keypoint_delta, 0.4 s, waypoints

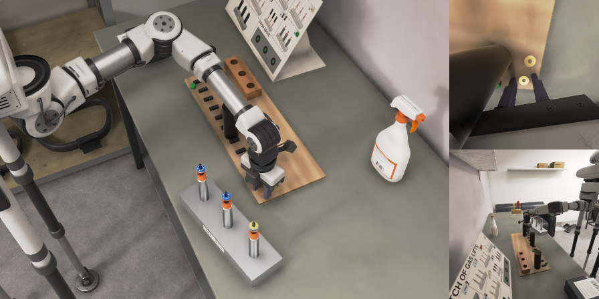R 48 1189 812, 0 100 0, 69 0 -72, 31. Base. Camera 1209, -3 78 63, 100 4 0

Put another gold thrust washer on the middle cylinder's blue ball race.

R500496499511500491489500513 B500500500
